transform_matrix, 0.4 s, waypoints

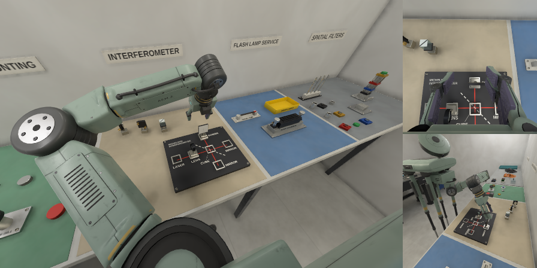R 677 -179 143, 48 -1 -88, 0 -100 1, 66. Base. Camera 232 -29 494, 67 -25 -70, -35 -94 0
matrix: 0.878 -0.002 0.479 0.677 0.005 -1.000 -0.013 -0.179 0.479 0.014 -0.878 0.143; gripper: 0.066
base: 0.000 0.000 0.000

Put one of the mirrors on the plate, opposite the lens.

matrix: 0.911 -0.087 0.403 0.757 -0.073 -0.996 -0.051 -0.036 0.405 0.017 -0.914 0.133
